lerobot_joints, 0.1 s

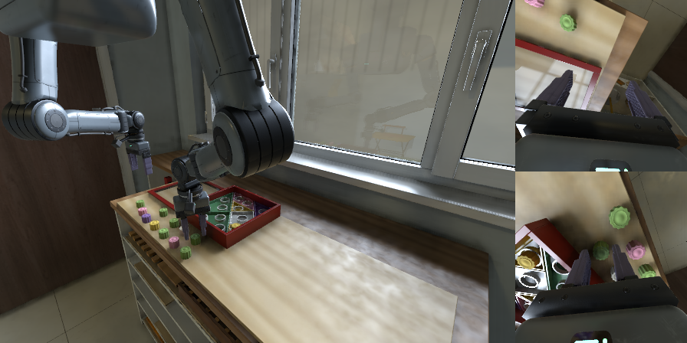R joints -4 28 -62 99 -27 -70 33, 159 -80 787, 0 0 -100, -85 53 0, 40. L joints -20 -10 27 110 -11 -88 -18, 270 359 870, 0 0 -100, 0 100 0, 94. Torso joints 607. Base. Camera -236 -567 1206, 79 51 -35, 55 -84 1
{"right_j1.pos": -4.0, "right_j2.pos": 28.0, "right_j3.pos": -61.8, "right_j4.pos": 99.0, "right_j5.pos": -27.3, "right_j6.pos": -69.9, "right_j7.pos": 33.2, "right_grip.pos": 42, "left_j1.pos": -20.3, "left_j2.pos": -10.4, "left_j3.pos": 27.1, "left_j4.pos": 110.3, "left_j5.pos": -11.1, "left_j6.pos": -87.6, "left_j7.pos": -17.8, "left_grip.pos": 100, "t1.pos": 607.2, "forward.pos": 0.0, "left.pos": 0.0, "turn_left.pos": 0.0}

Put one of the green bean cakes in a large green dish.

{"right_j1.pos": -3.2, "right_j2.pos": 27.8, "right_j3.pos": -62.9, "right_j4.pos": 97.1, "right_j5.pos": -26.2, "right_j6.pos": -68.5, "right_j7.pos": 32.7, "right_grip.pos": 39, "left_j1.pos": -20.3, "left_j2.pos": -10.4, "left_j3.pos": 27.1, "left_j4.pos": 110.3, "left_j5.pos": -11.1, "left_j6.pos": -87.6, "left_j7.pos": -17.8, "left_grip.pos": 100, "t1.pos": 607.2, "forward.pos": 0.1, "left.pos": 0.1, "turn_left.pos": 0.0}
